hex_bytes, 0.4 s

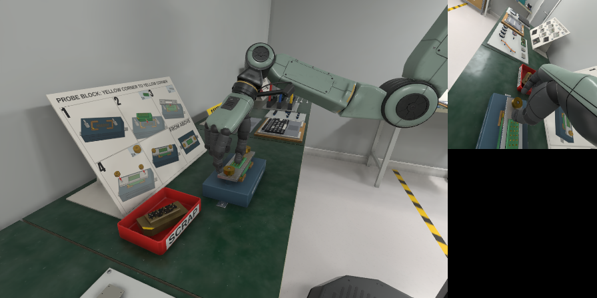R 20 251 492, -1 100 0, -66 -1 -75, 31, tips 20 22 149, 19 91 150, 8 52 89, -13 49 79. Camera 353, 1 40 91, 100 -3 0

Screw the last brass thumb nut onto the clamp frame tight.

80180283680B8067FEC5780083B7F38017D6800800800800800800800
